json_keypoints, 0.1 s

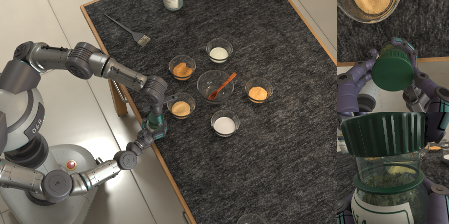R 455 163 32, 34 94 0, 94 -34 0, 29, tips 0 -25 94, 8 16 94, -8 15 94. L 451 146 88, 0 0 -100, 60 -80 0, 38, tips 0 25 95, 8 -23 96, -8 -25 96. Camera 778 -566 1628, -17 43 -89, 94 33 -3
{"right": {"points": [413.7, 49.7, 32.7, 431.4, 170.9, 32.4, 477.8, 154.1, 32.5], "thumb": [0.0, -25.3, 93.7], "index": [7.6, 15.7, 94.0], "middle": [-7.6, 14.9, 93.9]}, "left": {"points": [450.4, 145.7, 208.3, 468.0, 122.7, 88.3, 433.3, 169.3, 88.3], "thumb": [0.0, 25.3, 95.1], "index": [7.6, -23.2, 96.2], "middle": [-7.6, -24.9, 96.4]}}

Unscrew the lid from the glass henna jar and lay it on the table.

{"right": {"points": [413.1, 49.6, 32.3, 437.8, 168.3, 32.2, 470.2, 156.6, 32.3], "thumb": [0.0, -19.5, 92.5], "index": [7.6, 5.6, 90.1], "middle": [-7.6, 9.0, 92.7]}, "left": {"points": [440.5, 161.3, 215.4, 453.0, 143.9, 95.4, 428.3, 179.4, 95.4], "thumb": [0.0, -8.9, 78.6], "index": [7.6, 3.4, 85.7], "middle": [-7.6, 5.2, 83.9]}}
